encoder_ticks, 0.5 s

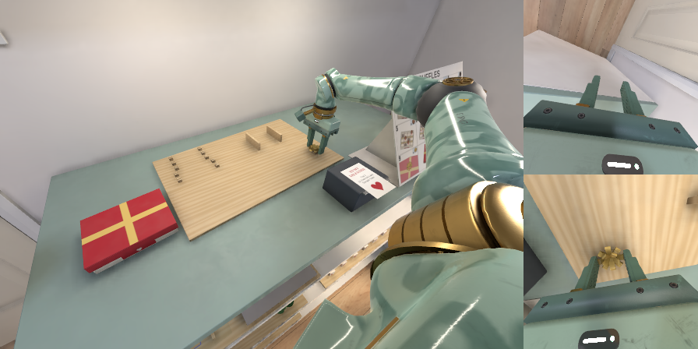R joints 125 81 -122 71 -111 95 62, 466 -629 833, 2 0 -100, 98 -20 2, 45. L joints 94 50 -76 104 94 -98 -7, 615 253 881, 42 0 -91, 91 1 42, 38. Torso joints 199. Base. Head -46 42. Camera 188 -61 1239, 51 -54 -67, -72 -69 0
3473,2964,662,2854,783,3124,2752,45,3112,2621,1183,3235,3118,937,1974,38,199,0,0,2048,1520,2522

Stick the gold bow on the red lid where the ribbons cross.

3533,2969,689,2925,710,3227,2776,35,3112,2621,1183,3234,3118,937,1973,38,199,0,0,2048,1521,2522
